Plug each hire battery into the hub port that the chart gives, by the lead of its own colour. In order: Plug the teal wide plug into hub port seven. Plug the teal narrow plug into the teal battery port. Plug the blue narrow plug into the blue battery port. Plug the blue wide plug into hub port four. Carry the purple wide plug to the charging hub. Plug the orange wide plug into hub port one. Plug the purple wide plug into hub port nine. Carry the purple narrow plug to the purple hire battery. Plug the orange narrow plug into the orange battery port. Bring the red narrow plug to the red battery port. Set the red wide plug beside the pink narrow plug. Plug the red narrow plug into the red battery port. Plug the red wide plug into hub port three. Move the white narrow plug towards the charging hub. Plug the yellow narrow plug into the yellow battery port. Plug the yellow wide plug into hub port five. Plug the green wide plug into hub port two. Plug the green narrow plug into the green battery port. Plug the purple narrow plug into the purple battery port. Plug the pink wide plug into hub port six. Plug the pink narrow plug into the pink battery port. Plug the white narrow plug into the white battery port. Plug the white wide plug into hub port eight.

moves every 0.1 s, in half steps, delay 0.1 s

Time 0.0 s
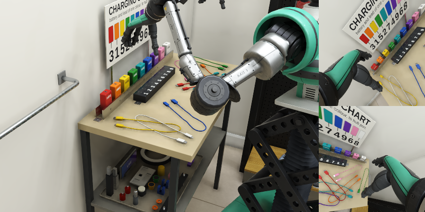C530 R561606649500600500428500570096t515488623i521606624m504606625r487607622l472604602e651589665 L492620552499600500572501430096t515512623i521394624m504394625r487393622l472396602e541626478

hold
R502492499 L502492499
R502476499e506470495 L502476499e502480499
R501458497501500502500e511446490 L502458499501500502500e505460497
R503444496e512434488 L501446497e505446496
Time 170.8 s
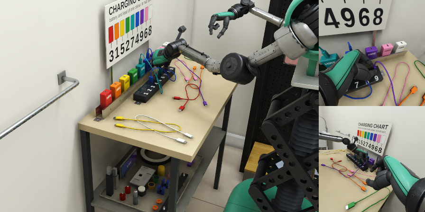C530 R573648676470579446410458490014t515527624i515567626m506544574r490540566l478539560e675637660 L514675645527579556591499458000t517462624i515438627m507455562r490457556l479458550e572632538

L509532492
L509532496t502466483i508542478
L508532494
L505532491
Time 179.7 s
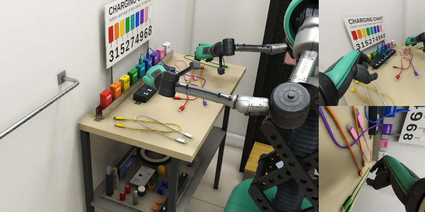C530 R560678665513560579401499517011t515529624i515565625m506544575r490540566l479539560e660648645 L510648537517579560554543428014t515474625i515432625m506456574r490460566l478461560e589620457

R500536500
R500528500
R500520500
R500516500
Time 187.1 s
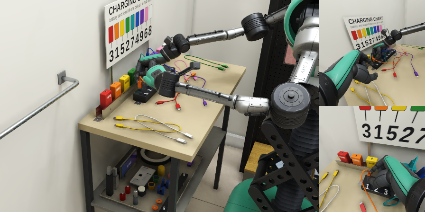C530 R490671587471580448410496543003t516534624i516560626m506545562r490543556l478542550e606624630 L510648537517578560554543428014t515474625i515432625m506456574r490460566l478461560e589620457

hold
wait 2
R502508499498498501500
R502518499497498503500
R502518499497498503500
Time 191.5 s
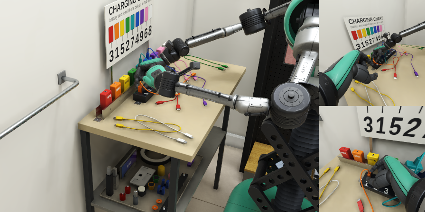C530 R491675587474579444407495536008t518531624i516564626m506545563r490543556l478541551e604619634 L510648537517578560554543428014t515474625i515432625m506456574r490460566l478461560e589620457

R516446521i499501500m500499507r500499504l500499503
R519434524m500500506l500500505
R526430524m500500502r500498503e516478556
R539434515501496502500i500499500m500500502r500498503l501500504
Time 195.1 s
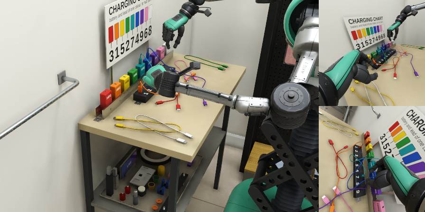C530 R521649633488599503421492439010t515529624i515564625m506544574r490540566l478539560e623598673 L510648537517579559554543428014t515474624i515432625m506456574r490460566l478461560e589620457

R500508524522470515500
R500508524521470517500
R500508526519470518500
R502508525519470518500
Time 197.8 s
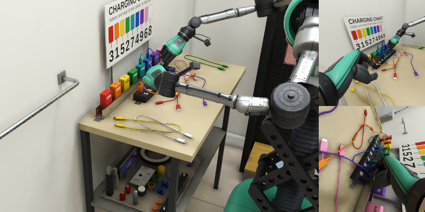C530 R516677645455587521459500409010t515529624i515564625m506544574r490540566l478539560e625611668 L510648537517579559554543428014t515474624i515432625m506456574r490460566l478461560e589620457

hold
R500500500
hold
Rt500502500i500498500
Rt500505500i500496500
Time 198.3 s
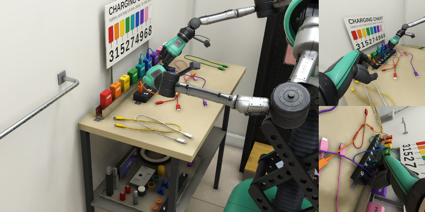C530 R516677645455587521459500409010t515529624i515564625m506544574r490540566l478539560e624612668 L510648537517579559554543428014t515474625i515432625m506456574r490460566l478461560e589620457

hold
Rt500504500i500496500
Rt500504500i501496500
Rt500504500i501496500
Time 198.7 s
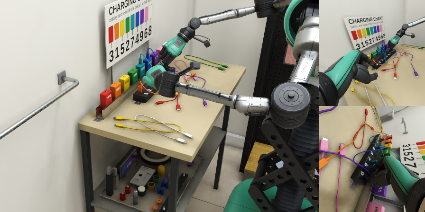C530 R516677645455587521459500409002t515534624i516559625m506544574r490540566l478539560e624612668 L510648537517579560554543428014t515474625i515432625m506456574r490460566l478461560e589620457

Rt500504500i501496500
Rt500504500i500496500
Rt500504500i500496500
Rt500504500i500496500
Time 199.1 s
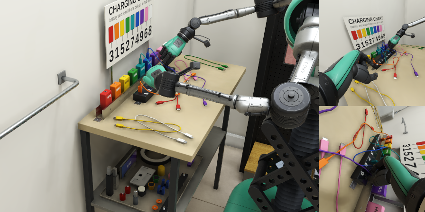C530 R516677645455587521459500409000t515539624i516555626m506544574r490540566l478539560e624612668 L510648537517579560554543428014t515474625i515432625m506456574r490460566l478461560e589620457

Rt500505500i501495499
Rt500506500i501494499
Rt500507499
Rt500503499i501494498
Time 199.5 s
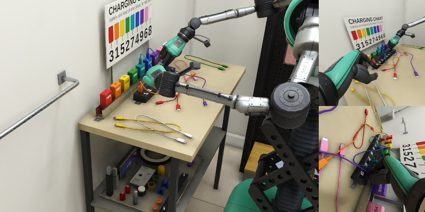C530 R516677645455587521459500409000t515541626i517554626m506544574r490540566l478539560e625612668 L510648537517579560554543428014t515474625i515432625m506456574r490460566l478461560e589620457

Rt501508497i501492497m500500499r500500499l501500499
Rt501515495i502486495m500500497r500500497l501501497
Rt502520492i503481492
R498494501m500500497r500500497l501500497
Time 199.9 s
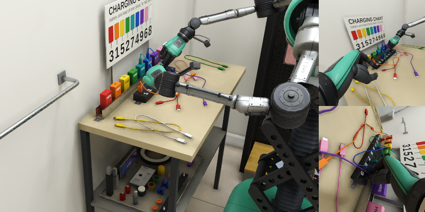C530 R516677645455587521459500409000t515541625i516553626m506544572r490540564l479539558e625612668 L510648537517579560554543428014t515474625i515432625m506456574r490460566l478461560e589620457

R496488502m500500497r500500497l501500498
R495482502m500500497l501500498
R495476502m500500497r500500497l500500498
R495466502m500500497l500500498
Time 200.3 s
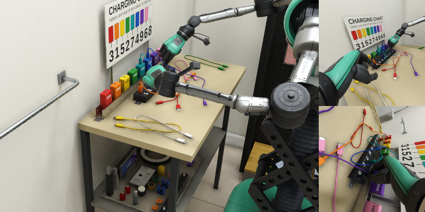C530 R515675646454587521459500409000t516541625i518552626m506544569r490540561l479540555e624611668 L510648537517579560554543428014t515474625i515432625m506456574r490460566l478461560e589620457

R495458502m500500497r500501497l500500498e499476512
R496448502m500500497r500501497l500501498
R498446501m500500497
R498442501m500501498r500501498l500501499
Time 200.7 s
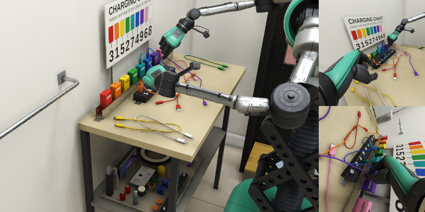C530 R514665646454587521459500409000t516541625i518552626m506544565r490541558l479540552e624607670 L510648537517579560554543428014t515474625i515432625m506456574r490460566l478461560e589620457

R498444501m500501498l500501499
R500454500r500501499
R500466500r500502499l500501499
hold
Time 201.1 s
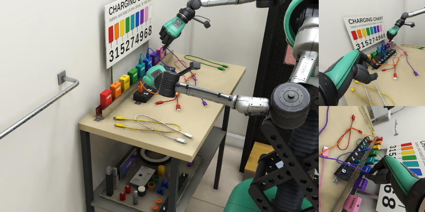C530 R514655646454587521459500409000t516541625i518552626m506545563r490542556l478541551e624603672 L510648537517579560554543428014t515474625i515432625m506456574r490460566l478461560e589620457

R499494503
hold
hold
hold
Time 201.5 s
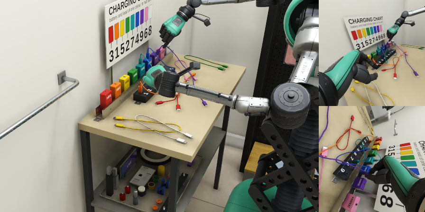C530 R514653646455587521459500409000t516541625i518552626m506545562r490543556l478542551e624602672 L510648537517579560554543428014t515474625i515432625m506456574r490460566l478461560e589620457

hold
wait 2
R499498498e503522492
Re504542485
Re505548482
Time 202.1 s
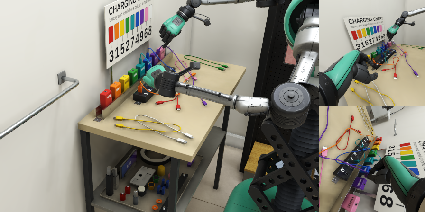C530 R513653646454587521459500409000t516541625i518552626m506545562r490543556l478542551e624603672 L510648537517579560554543428014t515474625i515432625m506456574r490460566l478461560e589620457

Re503544481
Re501544478
Re500544474
R502500499e501544471
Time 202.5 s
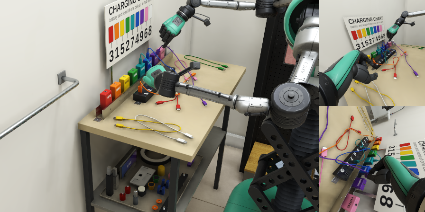C530 R513653646454587520459500409000t516541625i518552626m506545562r490543556l478542551e625613668 L510648537517579560554543428014t515474625i515432625m506456574r490460566l478461560e589620457

Re498538470
hold
hold
hold
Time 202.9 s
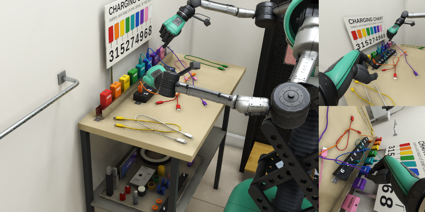C530 R514653646454587521459500409000t516541625i518552626m506545562r490543556l478542551e625620662 L510648537517579560554543428014t515474625i515432625m506456574r490460566l478461560e589620457

hold
R511500500500506500500
R522500499500512500500
R541502499500520500500
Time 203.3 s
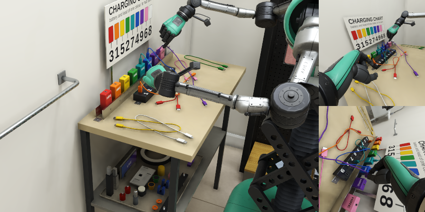C530 R514653646455587521458500409000t516541625i518552626m506545562r490543556l478542551e625621663 L510648537517579560554543428014t515474625i515432625m506456574r490460566l478461560e589620457

R556502499498526501500
R565502498498532501500
R567500499500534500500
R567502499500536500500
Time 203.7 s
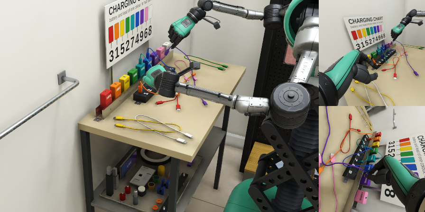C530 R525654646459587529442500418000t516541625i518552626m506545562r490543556l478542551e637624668 L510648537517578560554543428014t515474625i515432625m506456574r490460566l478461560e589620457

R566506502500536500500
R564510502499538498500e555518502
R563510505499538498500
R563512505500540500500
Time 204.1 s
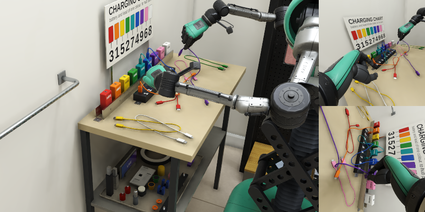C530 R540655647468586539423500436000t516541625i518552626m506545562r490543556l478542551e650626670 L510648537517578560554543428014t515474625i515432625m506456574r490460566l478461560e589620457

R562512508500540500500
R562512508500540500500
R562512508499540498500
R561514506499540498500
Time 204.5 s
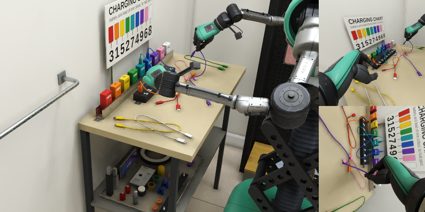C530 R553657649480586546408499461000t516541625i518552626m506545562r490543556l478542551e661629669 L510648537517578560554543428014t515474625i515432625m506456574r490460566l478461560e589620457

R560514507502540499500
R556518504502536499500
R552524499501532497500
R544532496499526498500
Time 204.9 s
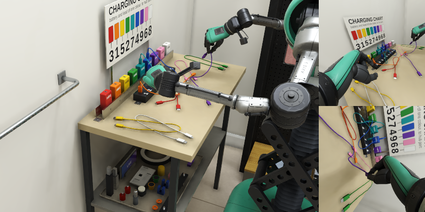C530 R567660650493587550401499488000t516541625i518552626m506545562r490543556l478542551e668632667 L510648537517578560554543428014t515474625i515432625m506456574r490460566l478461560e589620457

R537538490500520500500
R529538485502516499500
R519536479504512498500
R510534472
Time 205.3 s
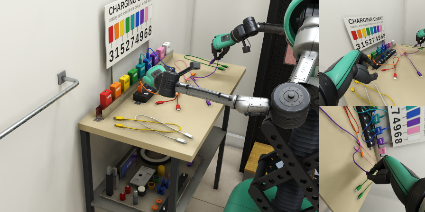C530 R575668648501586550400499504000t516541625i518552626m506545562r490543556l478542551e673635663 L510648537517579560554543428014t515474624i515432625m506456574r490460566l478461560e589620457

R501534467504502498500
R496532467
R495532467504500500500
R495532469506500499500
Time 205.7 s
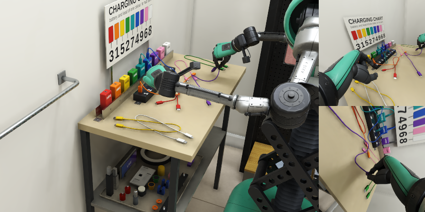C530 R576675642503585552400500507000t516541625i518552626m506545562r490543556l478542551e672639658 L510648537517579559554543428014t515474625i515432625m506456574r490460566l478461560e589620457

R496532471506500499500
R498532475504500500500
R499530477504500500500
R498522481
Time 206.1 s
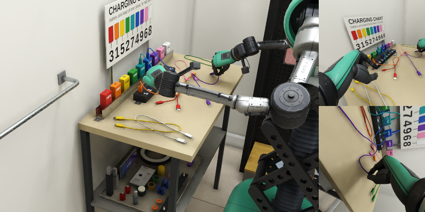C530 R575682636504583556400500507000t516541625i518552626m506545562r490543556l478542551e670643653 L510648537517579559554543428014t515474625i515432625m506456574r490460566l478461560e589620457

R499514487502500499500
R499508494
hold
hold
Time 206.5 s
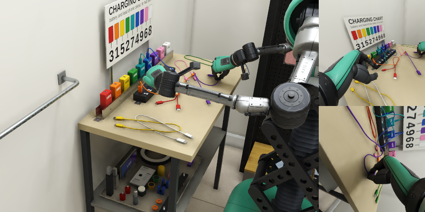C530 R575685633504582557400500507000t516541625i518552626m506545562r490543556l478542551e669645650 L510648537517579559554543428014t515474625i515432625m506456574r490460566l478461560e589620457

Rt500515495i500486495
Rt500510497i500491497
Rm500500501
Rt501512496
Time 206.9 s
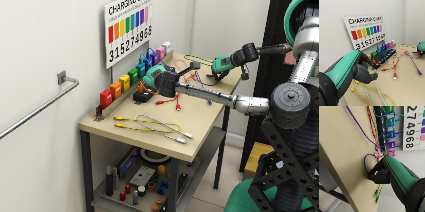C530 R575685633504582557400500507000t515540626i516552626m506545562r490543556l478542551e669645650 L510648537517579560554543428014t515474625i515432625m506456574r490460566l478461560e589620457

Ri502490497
Rt501513496
Rt501511496i501492497r499500501l500500501
Rt500501498i499501499m500499504r500498503
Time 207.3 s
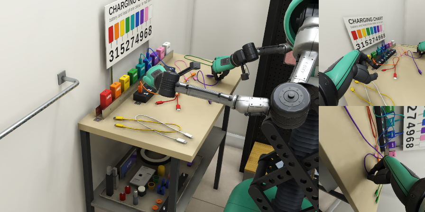C530 R575685633504582557400500507000t516540626i518552626m506545563r490543556l478542551e669645650 L510648537517579560554543428014t515474625i515432625m506456574r490460566l478461560e589620457

Rt500488499i498513500m500498508r500499505l501499504
Rt500483500i498518500m500500506r500498505l501498505
Rt500484500i498517500m500500504l501498507
Rt500492500i499508500m500500502r500500502
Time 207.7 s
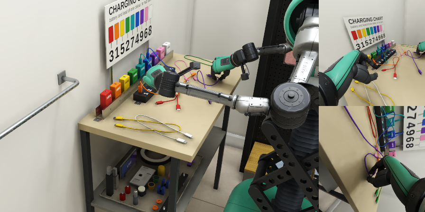C530 R575685633504582557400500507007t516531625i516562626m506543570r490541561l478541554e669645650 L510648537517579560554543428014t515474625i515432625m506456574r490460566l478461560e589620457

Rm500500502r500500502l500499503
Rm500500502r500500502
Rm500500502r500500502
Rm500500502r500500502
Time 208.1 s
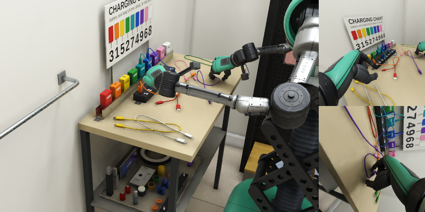C530 R575685633504582557400500507019t515523625i515571626m506544572r490541563l478539559e669645650 L510648537517579560554543428014t515474625i515432625m506456574r490460566l478461560e589620457

hold
hold
hold
hold
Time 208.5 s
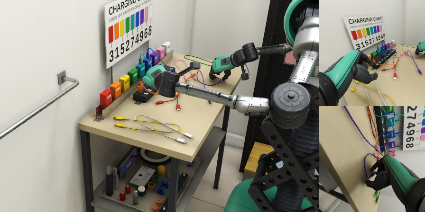C530 R575685633504582557400500507019t515523625i515571626m506543574r490541565l478539560e669645650 L510648537517579560554543428014t515474625i515432625m506456574r490460566l478461560e589620457

hold
hold
hold
R499494498
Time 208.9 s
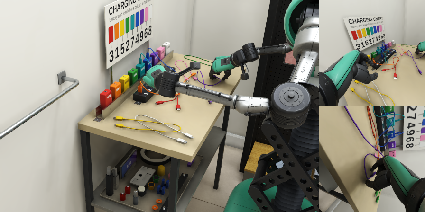C530 R575685633504582557400500507019t515523625i515571626m506543574r490541565l478539560e669645650 L510648537517579560554543428014t515474625i515432625m506456574r490460566l478461560e589620457

R499488494
R499478487
R500470485
R500460489
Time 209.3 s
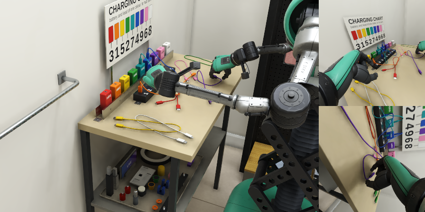C530 R575683632504582557400500507019t515523625i515571626m506543574r490541565l478539560e668645649 L510648537517579559554543428014t515474625i515432625m506456574r490460566l478461560e589620457

R500454496
R499460498
R499472498
R500486500
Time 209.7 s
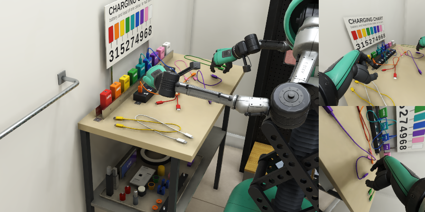C530 R575674630504582557400500507019t515523625i515571626m506543574r490541565l478539560e666646649 L510648537517579560554543428014t515474625i515432625m506456574r490460566l478461560e589620457

R500494500
hold
hold
hold
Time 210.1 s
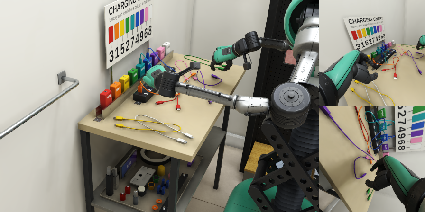C530 R575673630504582557400500507019t515523625i515571626m506543574r490541565l478539560e665646649 L510648537517579560554543428014t515474625i515432625m506456574r490460566l478461560e589620457

hold
B499502500
B495510500
B490520500
B485528499
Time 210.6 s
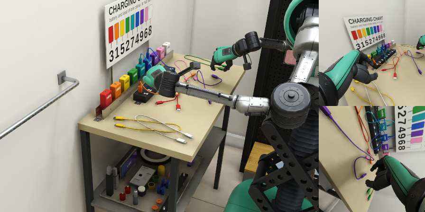C530 R575673629504582557400500507019t515523625i515571626m506543574r490541565l478539560e665646647 L510648536517579559554543427014t515474625i515432625m506456574r490460566l478461560e589620455

B483533499
B483534500
B485531500
B488523499
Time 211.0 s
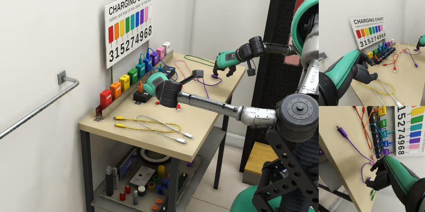C530 R576672613504582557400500507019t515523625i515571626m506543574r490541565l478539560e666646633 L511648520517578560554543428014t515474625i515432625m506456574r490460566l478461560e590620441

B493513499
L501498506
hold
hold
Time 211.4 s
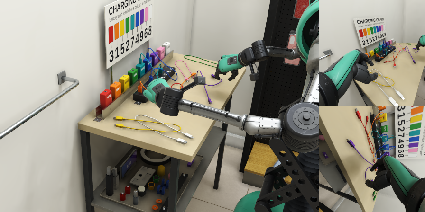C530 R576672606504582557400500508019t515523625i515571626m506543574r490541565l478539560e667646625 L511648513517578560554543428014t515474625i515432625m506456574r490460566l478461560e590620433

hold
hold
R501498497
hold
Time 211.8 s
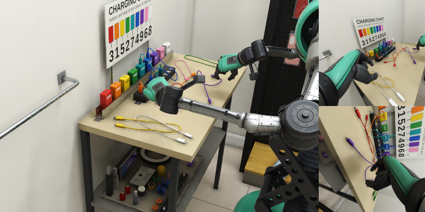C530 R576673607504582557400500508019t515523625i515571626m506543574r490541565l478539560e667646625 L511648514517579559554543427014t515474625i515432625m506456574r490460566l478461560e590620434

hold
R501488502500498500500t500503500i500497500
R501474502502492499500t500505499i500494499m500500499
R500466509505486498500t500502500i500498500m500500501
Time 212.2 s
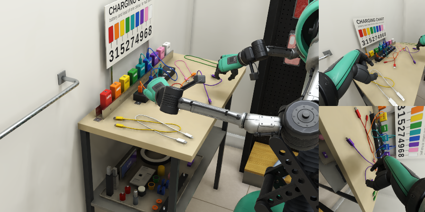C530 R576672607504582557400500507018t515524625i515570626m506543574r490541565l478539560e667646626 L511648514517579559554543427014t515474625i515432625m506456574r490460566l478461560e590620434

R499466518508478494500m500500501
R498478531510472493500m500500501
R497490538510468493500
R497496543512468493500
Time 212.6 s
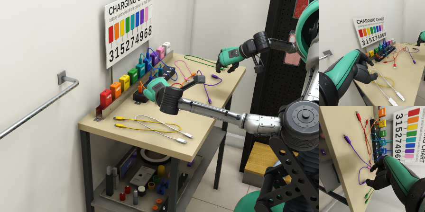C530 R576666611498579561400503492015t515526625i515568626m506543575r490541565l478539560e668642632 L511648514517578559554543427014t515474624i515432625m506456574r490460566l478461560e590620434

R499498542513466494500
R500500544514466496500
R500502544512466497500
R498500545512466497500
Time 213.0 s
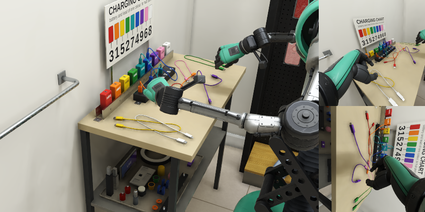C530 R575665619487574566405509471015t515526625i515568626m506543575r490541565l478539560e674632643 L511648514517578559554543427014t515474625i515432625m506456574r490460566l478461560e590620434

R497500543512466497500
R497500543513466499500
R500500544513466499500
R500502544513466499500
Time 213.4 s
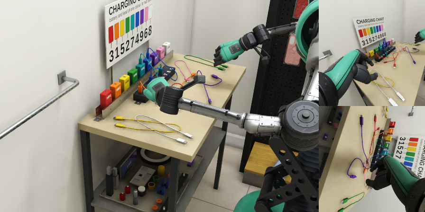C530 R574665629470567568416515447015t515526625i515568626m506543575r490541565l478539560e680618652 L511648514517578559554543427014t515474625i515432625m506456574r490460566l478461560e590620434

R499504542513468501500
R500512535512472501500
R501524526507478501500
R500536515504484500500
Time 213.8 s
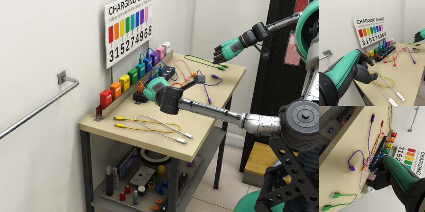C530 R573666637454561565431521431015t515526625i515568626m506543575r490541565l478539560e684606656 L511648514517578559554543427014t515474625i515432625m506456574r490460566l478461560e590620434

R501540506504490500500
R501534502502494499500
R502524499
hold
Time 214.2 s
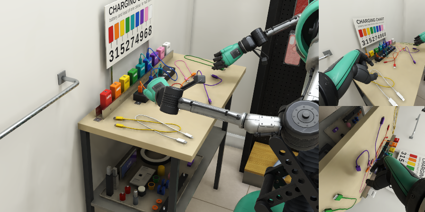C530 R573673639449559562437523426015t515526625i515568626m506543575r490541565l478539560e684607656 L511648514517579559554543427014t515474625i515432625m506456574r490460566l478461560e590620434

hold
R500500500
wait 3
R499508498
R499516498
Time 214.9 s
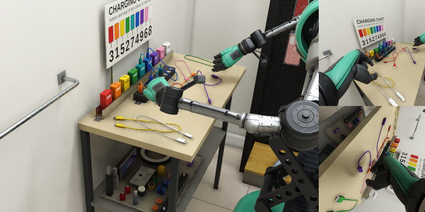C530 R573675639449559562437523426015t515526625i515568626m506543575r490541565l478539560e684608656 L511648514517579559554543427014t515474625i515432625m506456574r490460566l478461560e590620434

R499528498
R499534498500502500500
R499532498
R500526500
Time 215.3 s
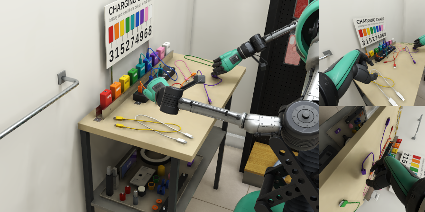C530 R573680639449559562437523426015t515526625i515568626m506543575r490541565l478539560e684612654 L511648514517579559554543427014t515474625i515432625m506456574r490460566l478461560e590620434

R500520500497500499500
R500514500
R500510500500500500500
R500508500
